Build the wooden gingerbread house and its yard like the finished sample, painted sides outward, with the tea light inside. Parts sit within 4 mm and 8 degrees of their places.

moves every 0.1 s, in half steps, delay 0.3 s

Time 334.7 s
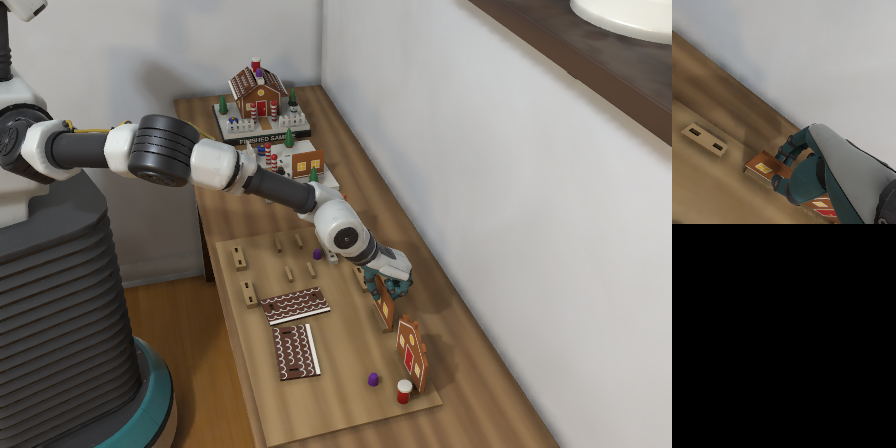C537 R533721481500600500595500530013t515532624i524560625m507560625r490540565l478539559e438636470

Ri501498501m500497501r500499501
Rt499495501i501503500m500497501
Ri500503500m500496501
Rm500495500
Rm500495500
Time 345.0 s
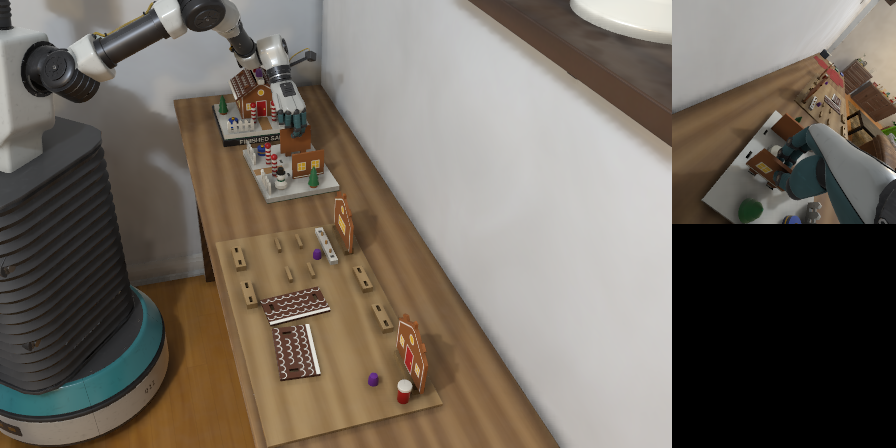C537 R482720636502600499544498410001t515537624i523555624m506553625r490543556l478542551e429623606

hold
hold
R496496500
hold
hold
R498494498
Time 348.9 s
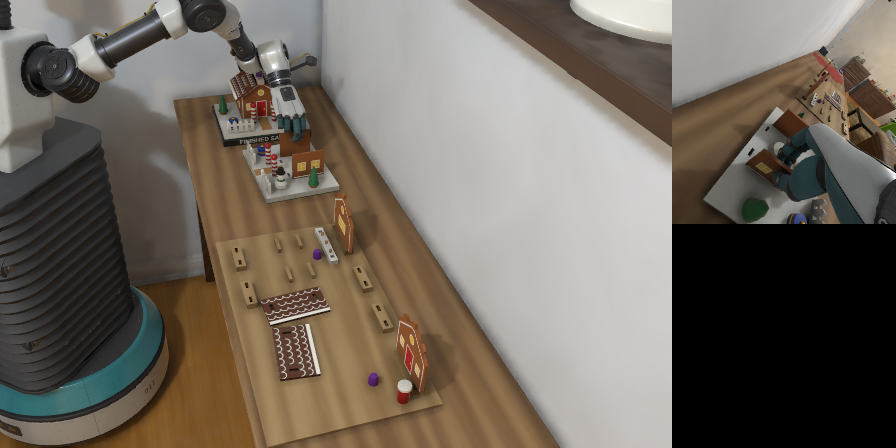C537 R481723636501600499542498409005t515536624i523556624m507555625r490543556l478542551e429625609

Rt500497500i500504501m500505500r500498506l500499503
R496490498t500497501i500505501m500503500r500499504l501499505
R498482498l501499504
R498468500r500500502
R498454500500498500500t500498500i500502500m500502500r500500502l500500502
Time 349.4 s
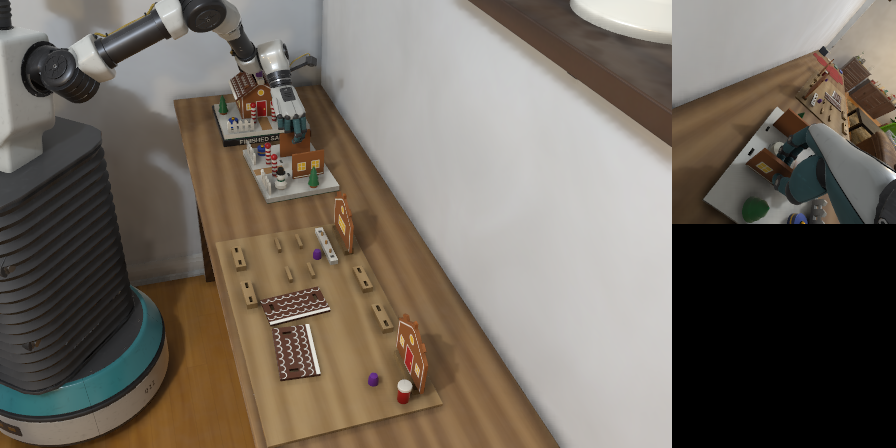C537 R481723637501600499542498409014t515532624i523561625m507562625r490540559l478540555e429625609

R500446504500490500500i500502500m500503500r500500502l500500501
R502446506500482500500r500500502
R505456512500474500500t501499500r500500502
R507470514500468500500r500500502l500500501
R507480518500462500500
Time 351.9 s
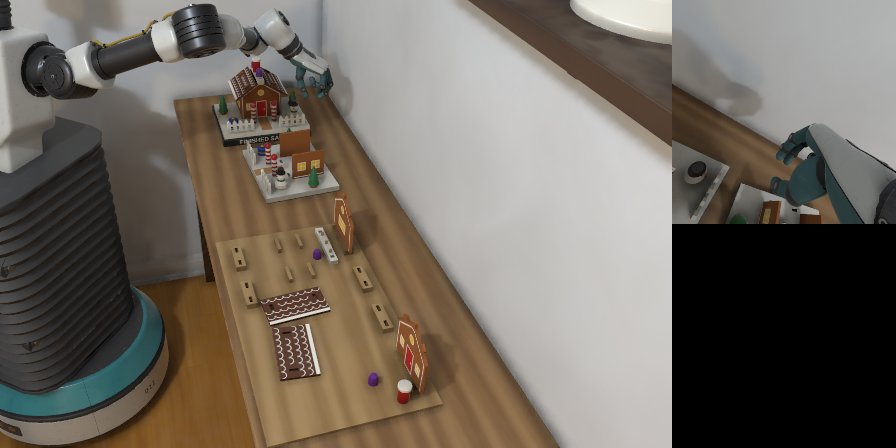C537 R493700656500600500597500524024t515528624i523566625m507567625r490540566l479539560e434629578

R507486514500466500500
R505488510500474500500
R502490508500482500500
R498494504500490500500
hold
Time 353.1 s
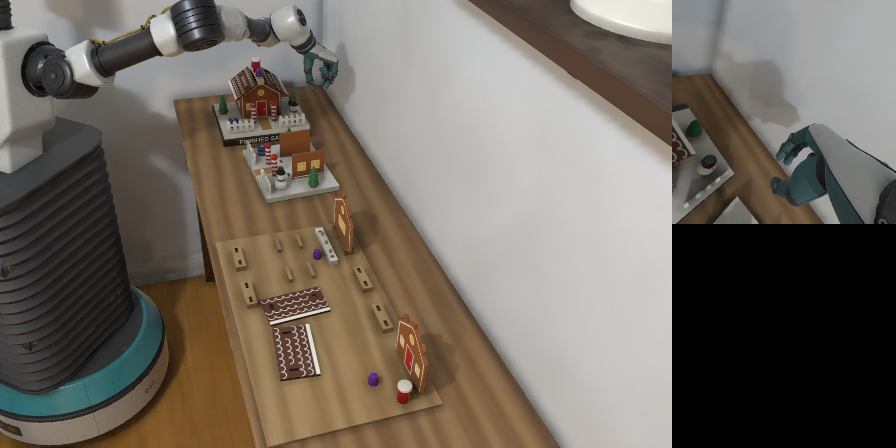C537 R496696662500600500579500561024t515528624i523566625m507567625r490540566l479539560e433626581

hold
hold
hold
B499499500
B497497499
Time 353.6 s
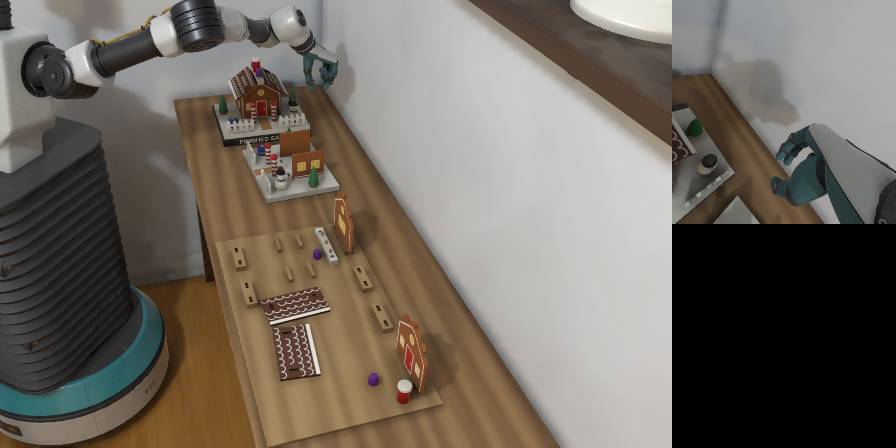C537 R496697662500600500579500561024t515528624i523566625m507567625r490540566l479539560e433626581

B494494497
B492491496
B489489495
B486486494
B483483492
B481480491
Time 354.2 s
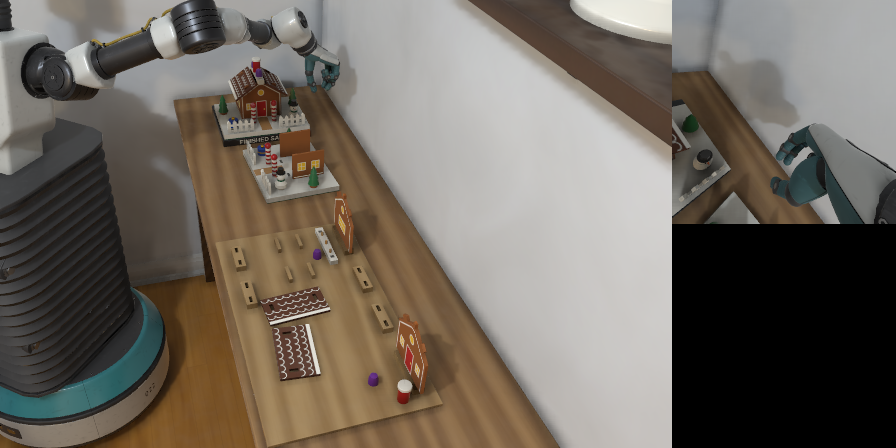C537 R498696658500600499580500560024t515528624i523566625m507567625r490540566l479539560e434627577

B479478490
B477477489
B474474488
B472472487
R496494496 B470470487
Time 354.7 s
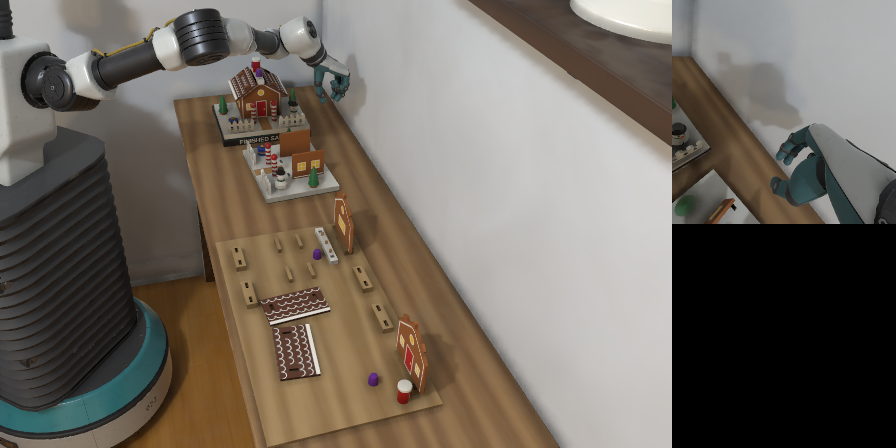C537 R505697641500600500581500558024t515528624i523566625m507567625r490540566l479539560e439627561

B468469486
B467467485
B467466484
B465465484
B464464483
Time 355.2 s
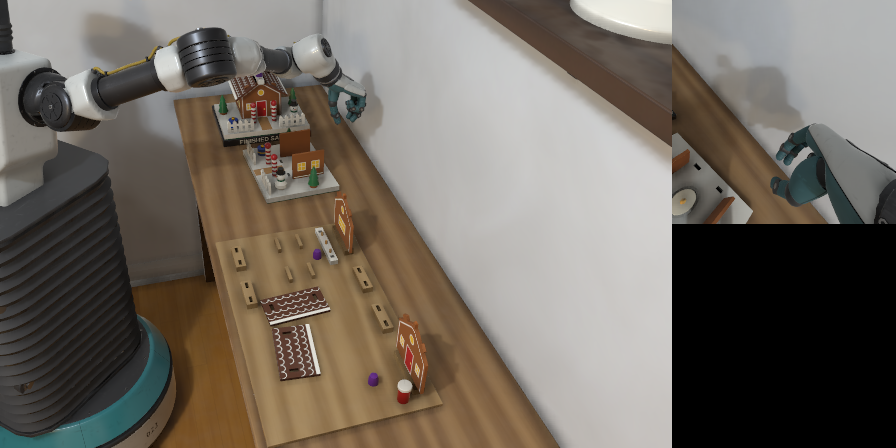C537 R515696612500600500584500554024t515528624i523566625m507567625r490540566l479539560e445626535

B463463483
B463463483
B463462483
B463463483
B463463483
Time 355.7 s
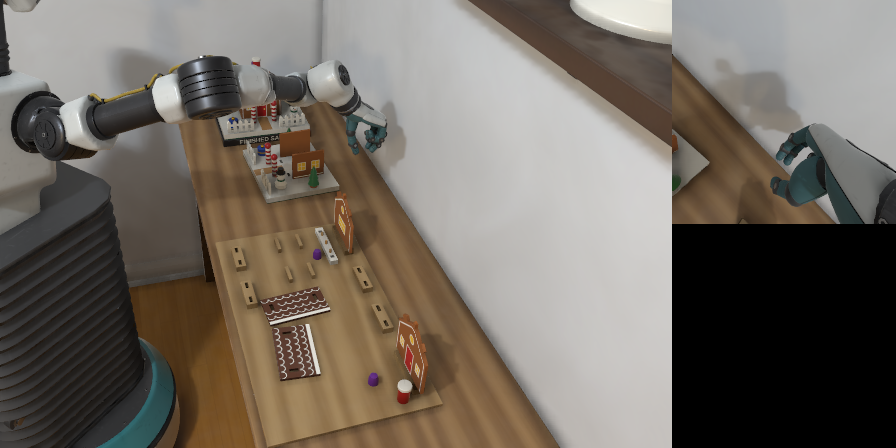C537 R525696575500600500587500549024t515528624i523566625m507567625r490540566l479539560e451626503

B463463483
B463463483
B464464484
B466465484
B466466485
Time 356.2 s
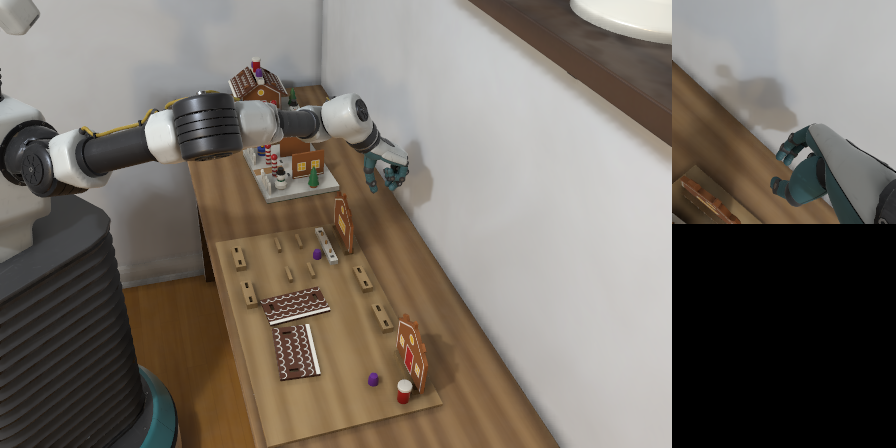C537 R534696535500600500590500543024t515528624i523566625m507567625r490540566l479539560e455626468

B468468485
B470470486
B471471487
B473473488
B475475488
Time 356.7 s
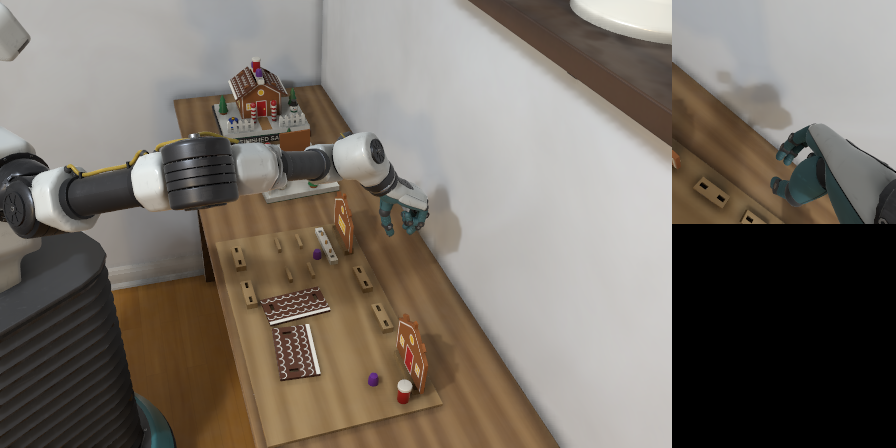C537 R540697498500600500592500538024t515528624i523566625m507567625r490540566l479539560e458626436

B478478489
B480479491
B482482492
B484484493
B487487494
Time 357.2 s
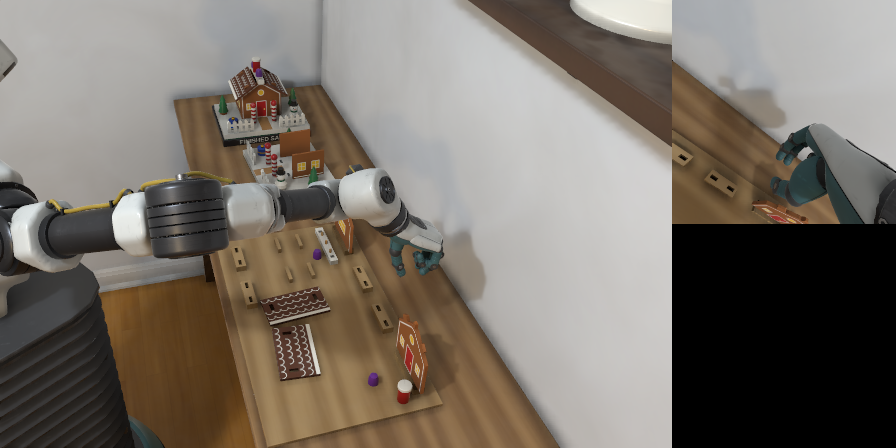C537 R543696470500600500594500534024t515528624i523566625m507567625r490540566l479539560e458626412

B490489496
B493493497
B496495498
hold
hold
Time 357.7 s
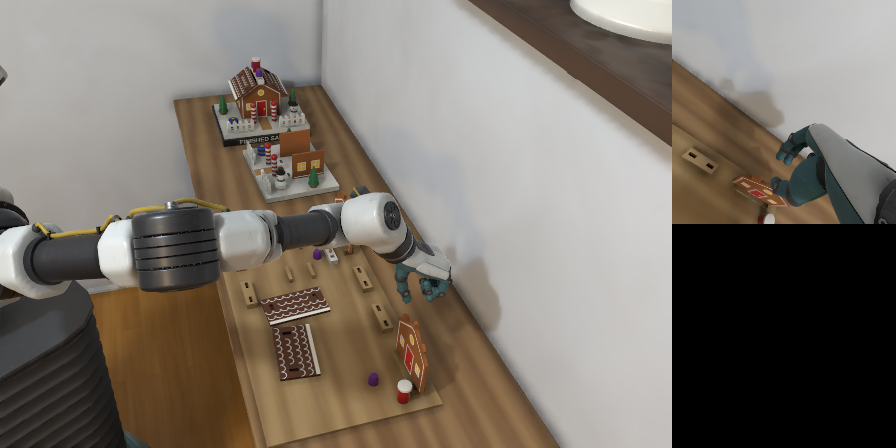C537 R544696454500600500595500532024t515528624i523566625m507567625r490540566l479539560e458626398

hold
hold
hold
hold
R494498494
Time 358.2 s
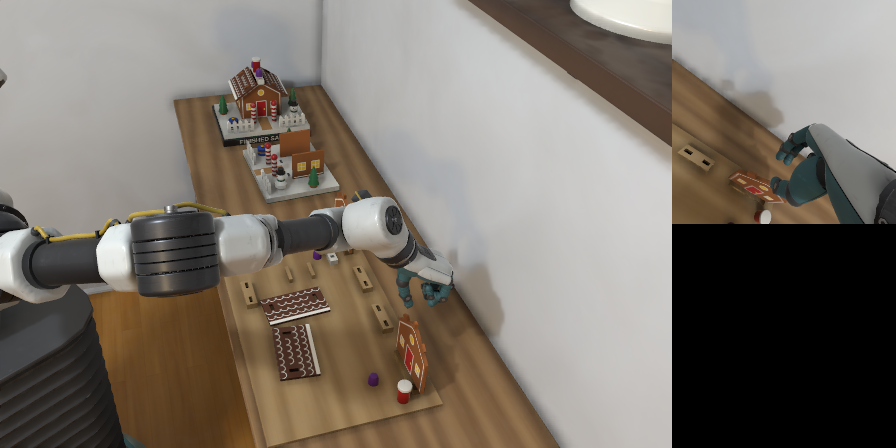C537 R545696452500600500595500531024t515528624i523566625m507567625r490540566l479539560e458626396

R493502488500502500500
R493506480
R493510478500502500500
R493510484
R493512490
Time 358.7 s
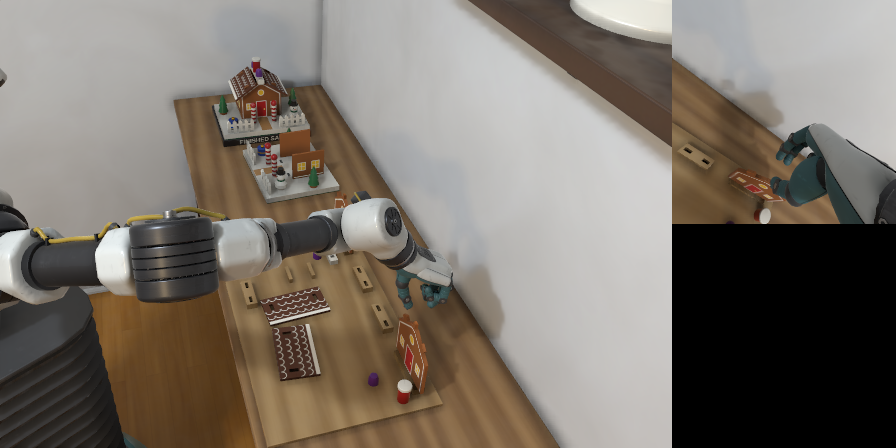C537 R544697451500600500595500531024t515528624i523566625m507567625r490540566l479539560e458628394

R494506496
R496504498
hold
hold
hold
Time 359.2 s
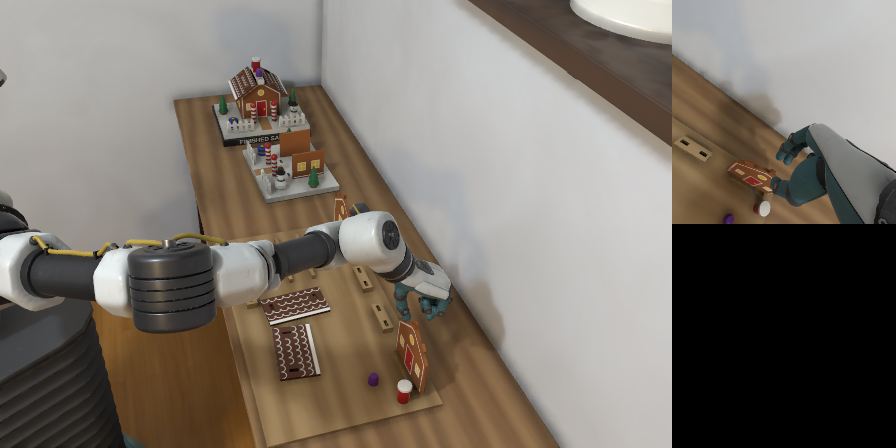C537 R544700447499600500595501530024t515528624i523566625m507567625r490540566l479539560e458633389

R496502500
R496510500
R496526500
R496536500t500505500i500496500m500495500
R496542498
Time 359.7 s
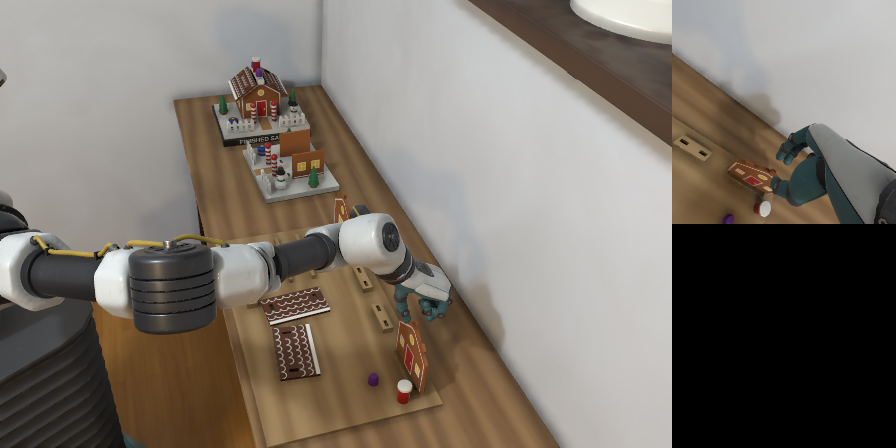C537 R544701447500600500595500530024t515528624i523566625m507567625r490540566l479539560e458633389

R496540500i500496500m500495500
R496530500t500504499m499498499l500500499
R496516500t499500500i500501500m499500500
R496504498i500499500m500500501
Rt500499500
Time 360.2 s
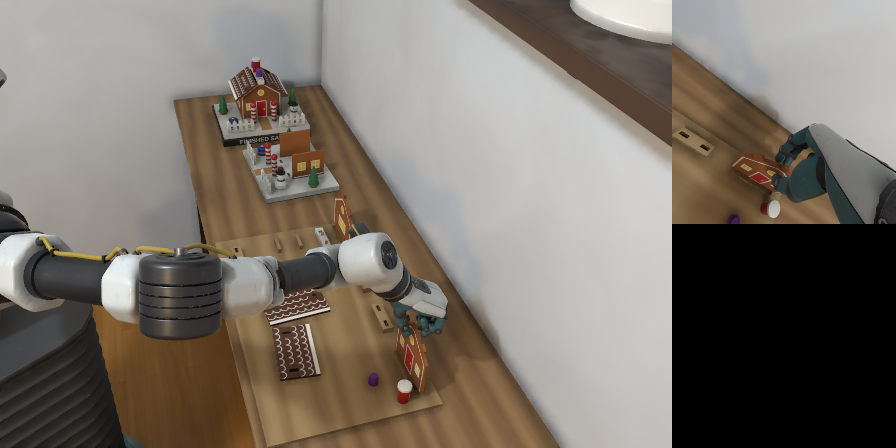C537 R544711447499600500595501530014t515533624i523562625m507561625r490540566l479539560e459637390

R496496500m500499500l501500501
Rt500505500i500495500m500494499
Rt500504500
Rt500504500i500495500m500495500
Rt500504500i500495500m500495500
Rt500499500i500495500m500499500
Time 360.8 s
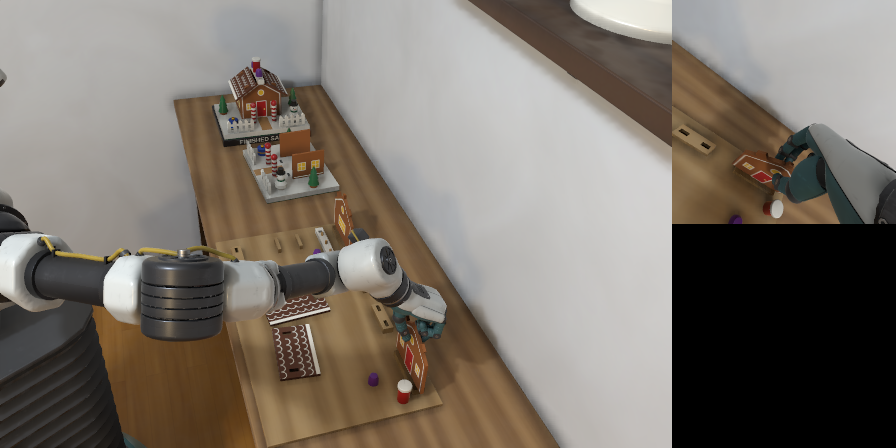C537 R544713447500600500595501530011t515534624i524560625m506560625r490540566l479539560e460638390

Rt500502499i500499499m500499499
Rt501509497i499498498m500497498r500500498l500500498
Rt501515495i499496498m499494497r500500497
Rt501515495i499494498l500500497
Rm499493497r500500497
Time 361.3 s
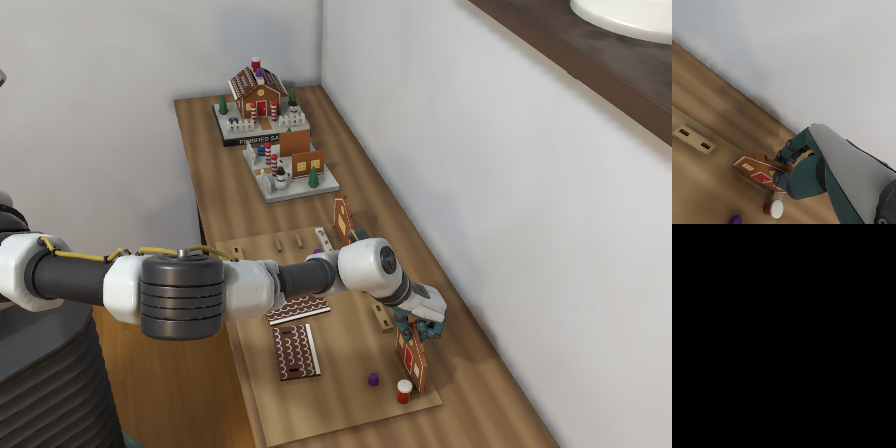C537 R544713447500600500595501530004t515535625i524554626m506555625r490540566l479539560e460638390

Rr500500497l501500498
Rr500500497l501500498
Rr500500497l500500498
hold
R496492500r499501497l500500498
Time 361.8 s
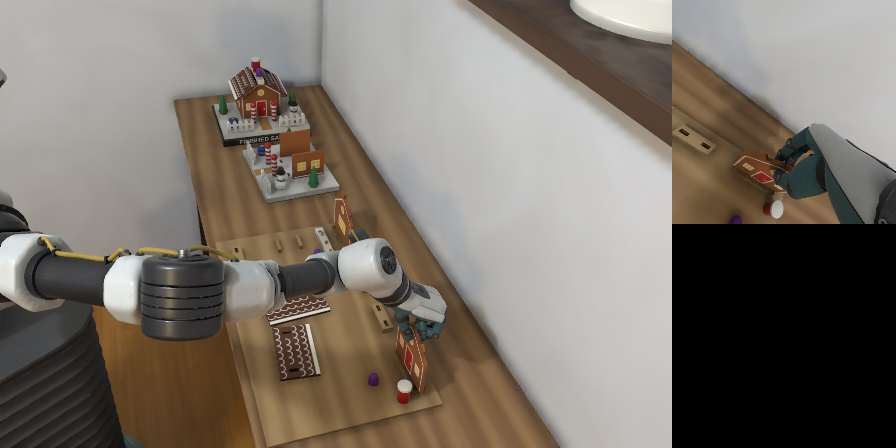C537 R544713447500600500595501530001t515538624i524554625m506554625r491540562l479540556e460638390

R496488500
R496476500l500501498
R496460498
R496442498r500501499l500501499
R496428500
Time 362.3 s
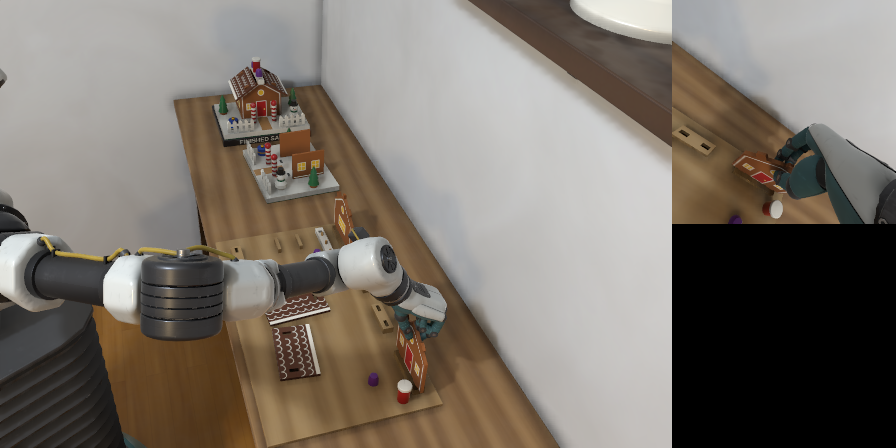C537 R544712447500600500595500530001t515538624i524554625m506554625r490541558l479540553e460638390

R496422500500502500500
R496422500i498493497r500502499l500501499
R496426500
R496436500
R496448500
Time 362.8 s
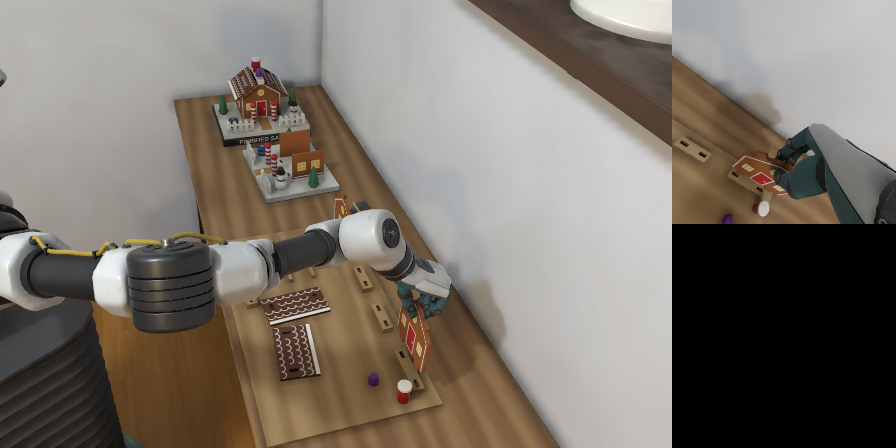C537 R544697447500600500596500529001t515538624i524554625m506554625r490542557l478541552e457633389

R496462500
R496476500
hold
hold
hold
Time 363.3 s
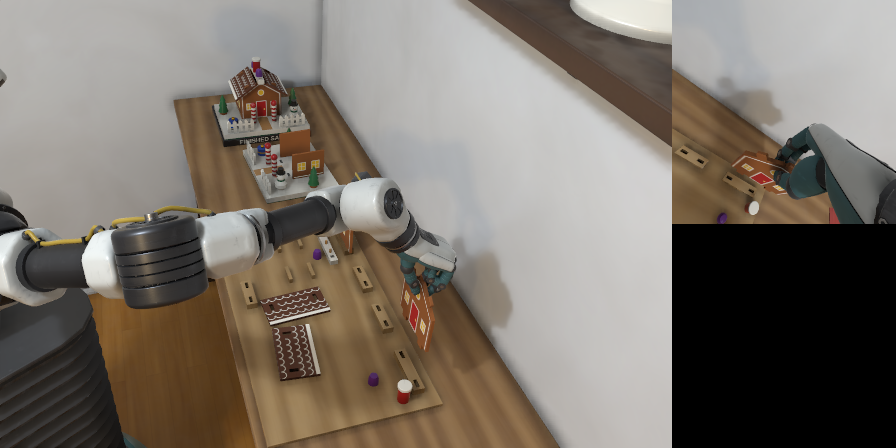C537 R544685447500600500596500529001t515538624i524554625m506554625r490543556l478542551e455625391

hold
B504504506
B512512516
B521521528
B528529539
B534537549
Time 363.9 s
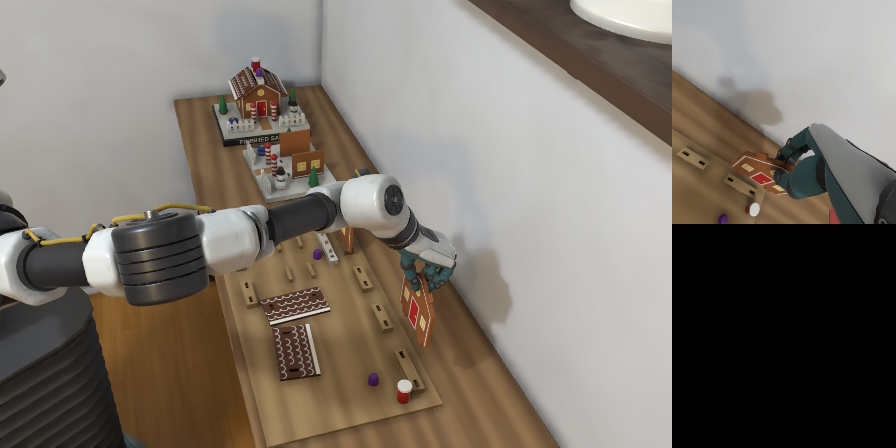C537 R544684450499600500595500530001t515538624i524554625m506554625r490543556l478542551e455624393

B539542556
B543546561
B545549564
B545550564
B544549564
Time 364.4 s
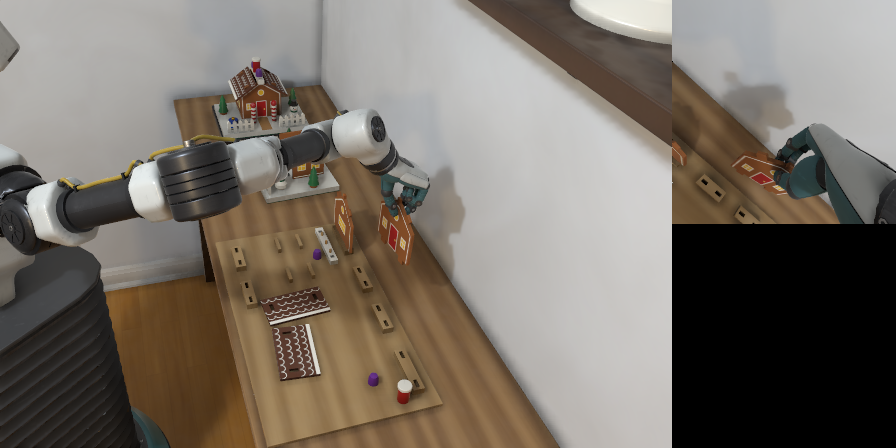C537 R537684508500600500589501546001t515538624i524554625m506554625r490543556l478542551e459624432

B541545560
B537541555
B532535546
B526527537
B519518526
